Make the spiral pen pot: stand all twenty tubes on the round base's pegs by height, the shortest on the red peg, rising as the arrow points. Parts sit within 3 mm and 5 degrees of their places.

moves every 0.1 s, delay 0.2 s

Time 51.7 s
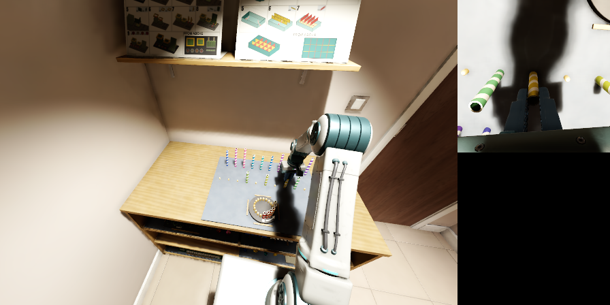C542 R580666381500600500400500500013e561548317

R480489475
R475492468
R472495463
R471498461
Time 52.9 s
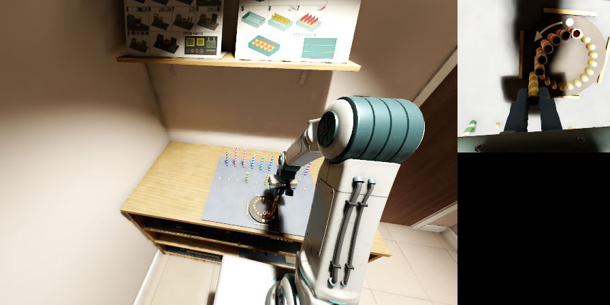C542 R557658350500600501400500501013e549529295

R497500498
R494501497
R494501497
R496502498
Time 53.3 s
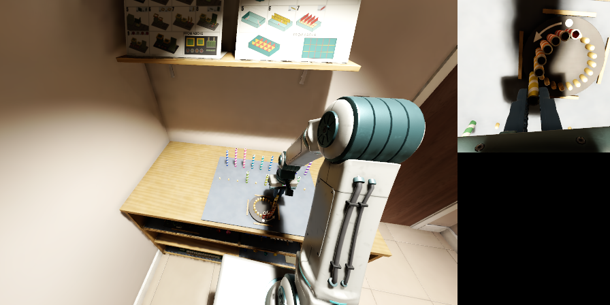C542 R556658350500600500400500501013e549529295

R499503499
R500505499
R500507500
R500509500
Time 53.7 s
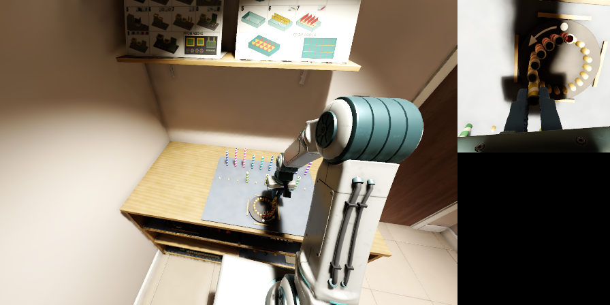C542 R554658349500600500400500500013e548529295

R500512500
R500512500
R500507500
hold
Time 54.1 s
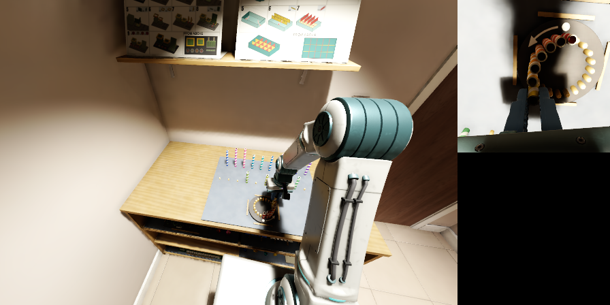C542 R555662349500600500400500501013e548531298

hold
R500500500500499500510
hold
hold
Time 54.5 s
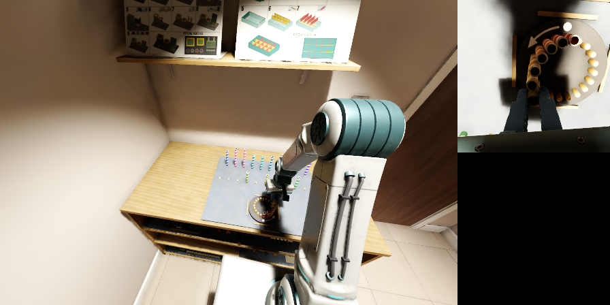C542 R554664349500600500400500501013e548532299

hold
hold
hold
R501491499
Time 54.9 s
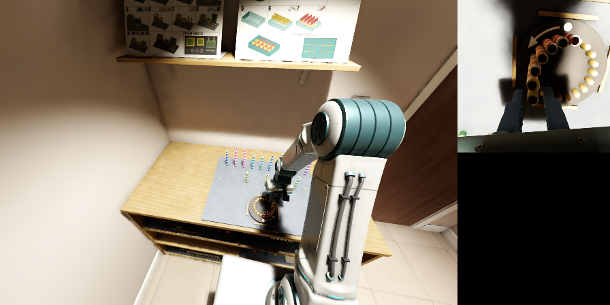C542 R554664349500600500400500500023e548532299

R501483500
R500480507500498500500
R499482517500496500506
R499488529500493500500
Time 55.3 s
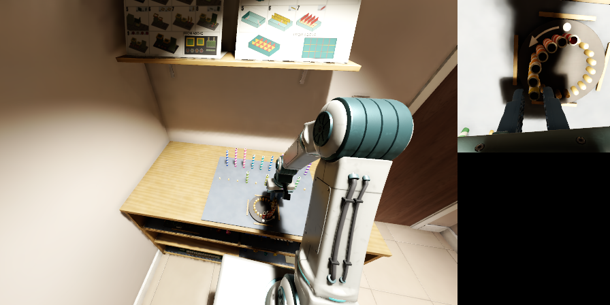C542 R555661349500600500400500500023e548530296

R498493538500491500500
R498499544500489500500
R498502547500488500500
R498505546500489500500
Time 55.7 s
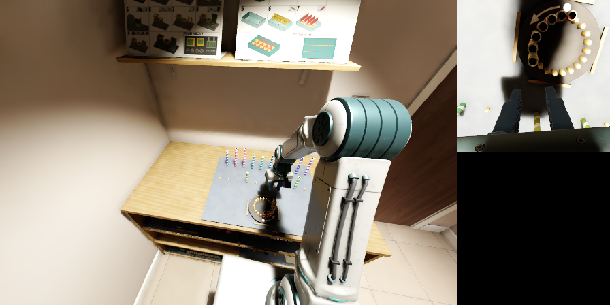C542 R554655360500600500400500490029e548532299

R497507543500490500500
R497507534501492499500
R498506524501494499500
R499504513
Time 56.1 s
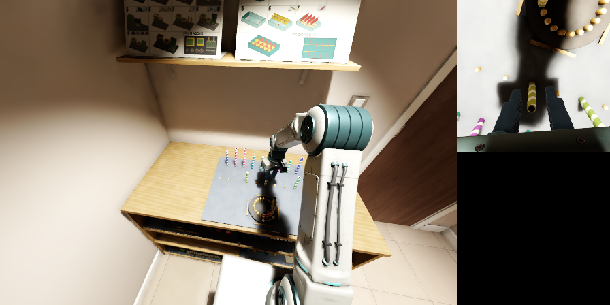C542 R553657379499600499403499474029e550540311

hold
R500500500
hold
hold
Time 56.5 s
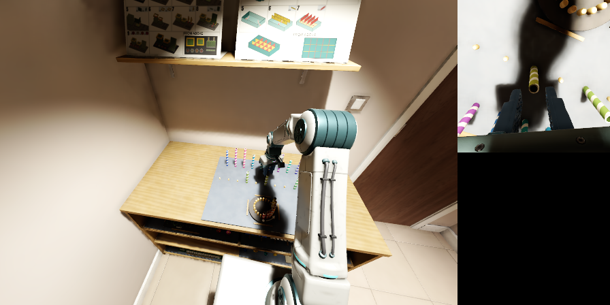C542 R552659386500600500405500469029e550544316

hold
R500507500
R500515500
R500518500
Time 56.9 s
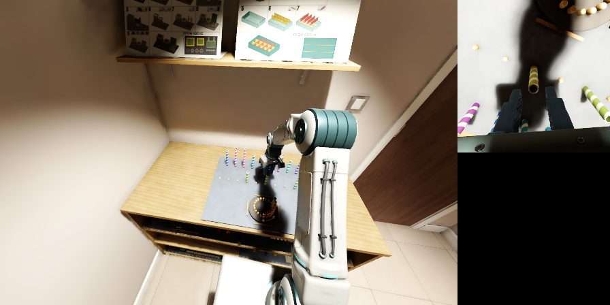C542 R552659385500600500405500469029e550544316

R500514500
R500508499
hold
hold
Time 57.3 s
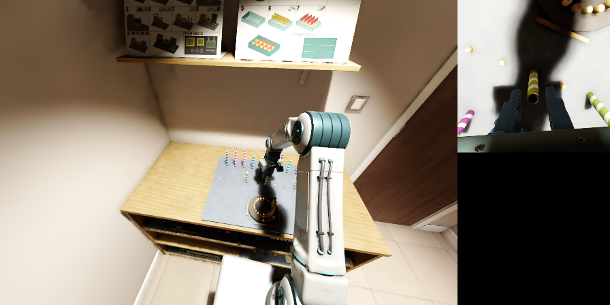C542 R552666385500600500405500469029e550547319

R501499500500500500482
hold
R500500500
R500500500500500500497
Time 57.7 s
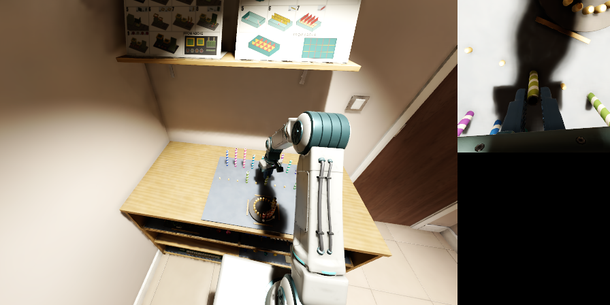C542 R552666385500600500405500469012e550547319

hold
R500500500
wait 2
R500490500
R500480499
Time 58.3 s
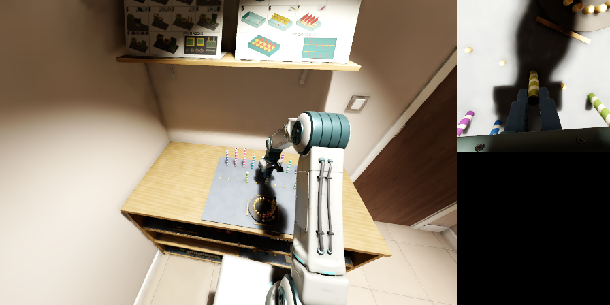C542 R552666385500600500405500469012e550547319

R501477488
R502481475
R503486463
R504491456
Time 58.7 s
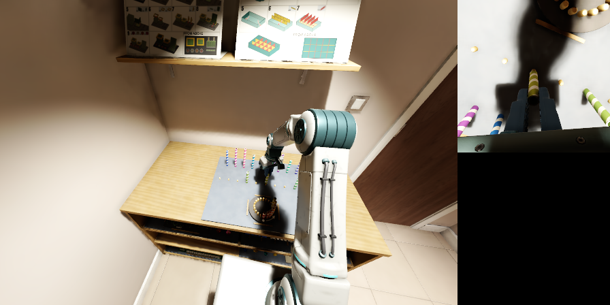C542 R552659384500600500405500469012e550543315

R504496453
R503499455
R502502463
R501503472
